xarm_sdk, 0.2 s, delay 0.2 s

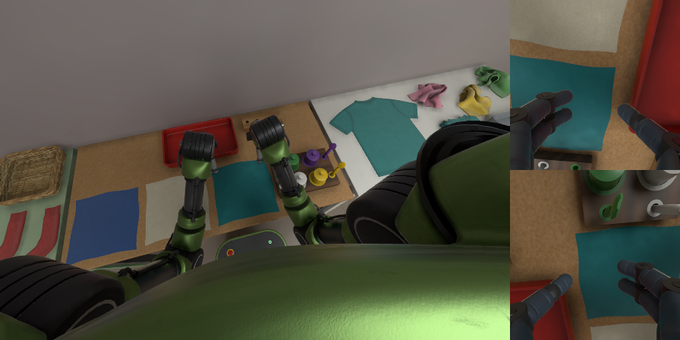R 451 -126 152, 1 -1 -100, -100 1 -1, 51, tips 0 -35 145, 12 33 146, -12 34 146. L 451 63 152, 0 1 -100, 100 0 0, 51, tips 0 35 146, 12 -34 147, -12 -34 147. Base. Camera 91 -15 795, 40 -10 -91, -25 -97 0
right.set_servo_cartesian([450.9, -125.6, 151.7, -179.6, -0.4, -90.5])
right.set_gripper_position(345)
right.move_thumb(0.0, -34.7, 145.0)
right.move_index(11.5, 33.4, 146.3)
right.move_middle(-11.5, 33.7, 146.2)
left.set_servo_cartesian([451.0, 63.3, 152.2, 179.8, -0.4, 90.3])
left.set_gripper_position(346)
left.move_thumb(0.0, 34.8, 145.6)
left.move_index(11.5, -33.6, 146.7)
left.move_middle(-11.5, -33.6, 146.6)
base.move(0.0, 0.0, 0.0)

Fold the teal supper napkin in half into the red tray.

right.set_servo_cartesian([437.8, -126.3, 145.9, -179.7, -0.4, -90.0])
right.set_gripper_position(346)
right.move_thumb(0.0, -34.9, 145.1)
right.move_index(11.5, 33.7, 146.4)
right.move_middle(-11.5, 34.1, 146.2)
left.set_servo_cartesian([438.1, 62.6, 146.1, 179.9, -0.3, 90.3])
left.set_gripper_position(347)
left.move_index(11.5, -33.1, 146.6)
left.move_middle(-11.5, -33.2, 146.5)
base.move(0.0, -0.1, 0.0)
